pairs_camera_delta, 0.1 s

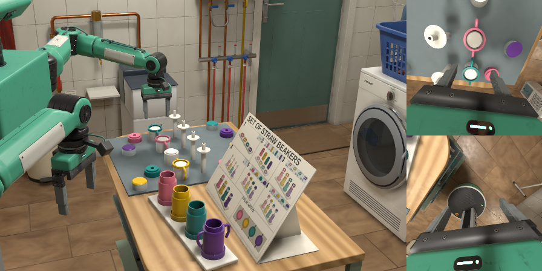R -287 138 1148, -2 91 41, -30 38 -87, 110. L -181 -81 1960, -1 92 40, -95 11 -28, 74. Base. Camera 873, 2 -91 -41

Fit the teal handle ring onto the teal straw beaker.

R: position x=+0 y=+0 z=+0 | L: position x=-11 y=-3 z=+40 rotation rx=+0.5 ry=-2.5 rz=-1.3
